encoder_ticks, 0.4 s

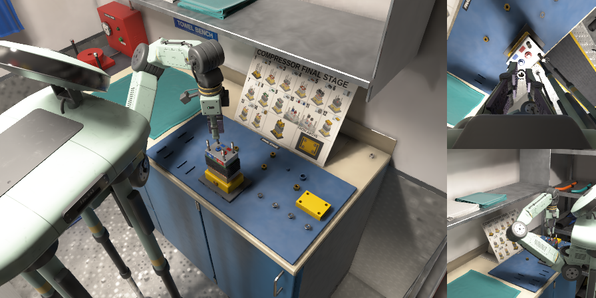R joints -20 121 48 113 -138 -109 -52, 397 -236 240, 0 0 -100, -89 -46 0, 14. Torso joints 617. Base. Camera -229 -675 912, 59 40 -70, 48 -87 -9
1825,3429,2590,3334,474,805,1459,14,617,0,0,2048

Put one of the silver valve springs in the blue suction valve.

1817,3398,2610,3394,502,843,1446,8,618,0,0,2048
